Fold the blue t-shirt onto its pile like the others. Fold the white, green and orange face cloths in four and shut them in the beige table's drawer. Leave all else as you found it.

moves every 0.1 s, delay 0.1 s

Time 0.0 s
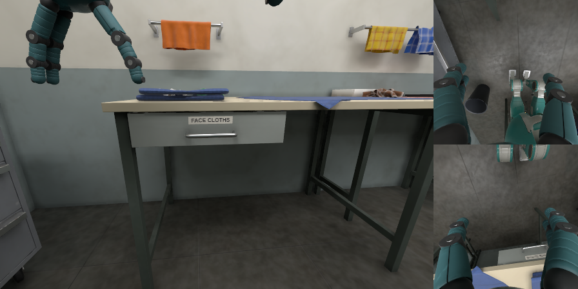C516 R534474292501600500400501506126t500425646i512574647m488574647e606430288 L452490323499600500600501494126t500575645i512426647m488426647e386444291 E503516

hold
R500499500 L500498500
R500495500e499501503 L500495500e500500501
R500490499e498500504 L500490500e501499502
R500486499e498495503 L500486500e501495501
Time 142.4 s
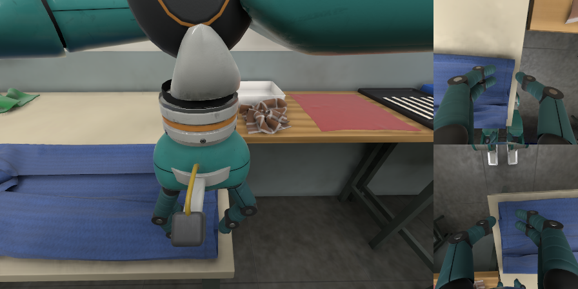C535 R499552282500600500400500499032t500474646i512524647m488524647e573490283 L496552338500600500600500500033t500526646i512475647m488476647e447493282 E500535

R500508500500500502500 L501508499499500502500
R500510501500500503500 L502510499500500503500
R500511501500500503500 L502512499500500503500
R500510501501500503500 L502511500500500503500
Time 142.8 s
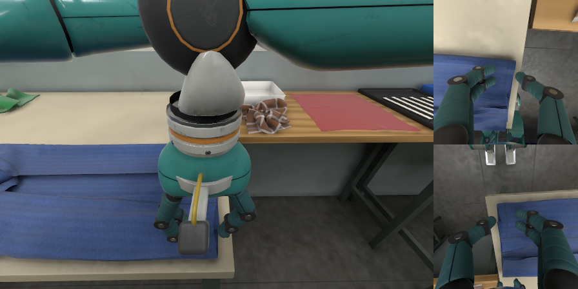C535 R499556282497600500400497499032t500474646i512524647m488524647e574492282 L497556337497600500600503500033t500526646i512475647m488476647e449494282 E500535

R500510501501500503500 L501511500501500503500
R500510501500500503500 L502511499501500503500
R500509501500500503500 L501510499500500503500
R500507501500500502500 L501508499500500502500
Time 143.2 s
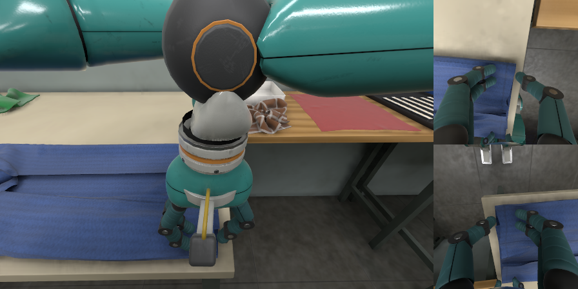C535 R498560283493600500400493499032t500474646i512524647m488524647e577495280 L497561337493600500600507500033t500526646i512475647m488476647e453494281 E500535

R500505500500500501500 L501506500
R499503500500500501500 L500504500500500501500i500501500
hold
Rt500501500
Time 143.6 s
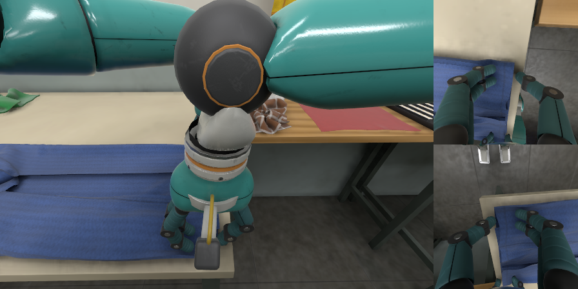C535 R498562283491600500400491499033t500474646i512524647m488524647e578496279 L498563337490600500600510500033t500525646i512475647m488476647e456494281 E500535

hold
R499503500
Ri500499500m500499500
Rt500504499i500496499m500496499 Lt500496499i500503499m500503499
R498503500500500502500t500509498i500493498m500493498 L499503500500500501500t500491497i500507498m500507498
Rt500517494i500487496m500487496 L498503500t500483494i500513496m500514496
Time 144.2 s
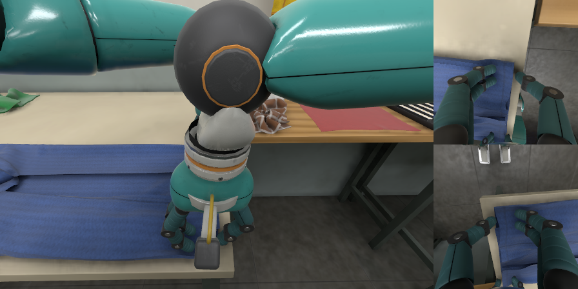C535 R498562283491600500400491499029t500476645i512522646m488522646e578496279 L498563337490600500600510500030t500524645i512476646m488477646e456494281 E500535

R498502500t500524490i500482493m500482493 L498502500500500501500t500482494i500514496m500514496
R498501500500500501500t500522490i500482493m500482493 L499501500t500478490i500519493m500519493
Rt500514494i500487496m500487496 L500500500500500501500t500482492i500517494m500517494
R499500500500500501500t500507499i500492499m500492499 L499500500t500488495i500513496m500512496
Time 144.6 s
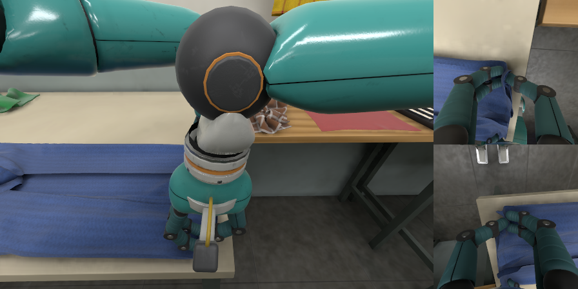C535 R497563283489599500401489499000t500496638i512508641m488507641e578497279 L497564337489599500599511500000t500507639i512489643m488490642e456494281 E500535

R499500500500500502500t500506499m500493499
R498500500 L499502500
Rt500506498i500493498m500493498 L498502500500500501500t500486493i500514495m500513495
R498501500500500501500t500506498m500494498 Lt500485492i500515494m500514494
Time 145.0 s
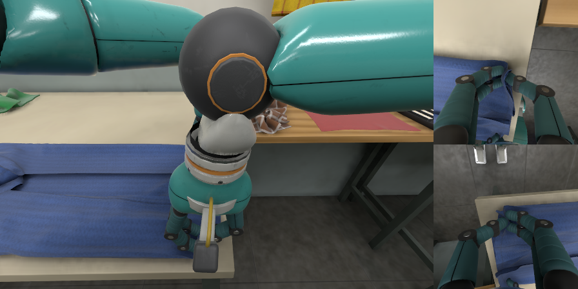C535 R497563283487599500401487499000t500495640i512507643m488507643e578497279 L496564337488599500599512500000t500507640i512489644m488491643e456494281 E500535

Rt500508497i500492497m500492497 L498501500500500501500t500484492i500516494m500515494
R499501501t500511495i500489496m500490496 Lt500483491i500516493
R499500501500500501500t500514493i500486494m500487494 L498502500500500501500t500482490i500517492m500515493
R498500500t500517490i500484492m500484492 L498502500m500516493
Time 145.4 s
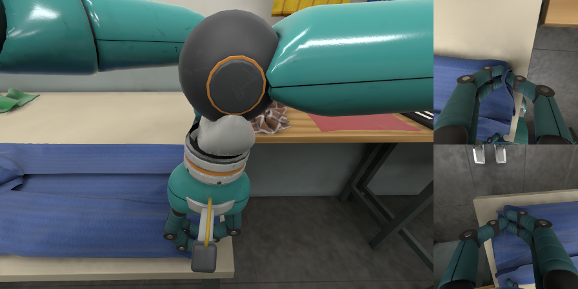C535 R496563283486599500401486499000t500495641i512507644m488506644e578498279 L496563337486599500599514500000t500507641i512490644m488492644e456494281 E500535

Rt500518490i500483492m500483492 L498502500499500501500
R499501500t500518489
hold
Rt500519489i500483491
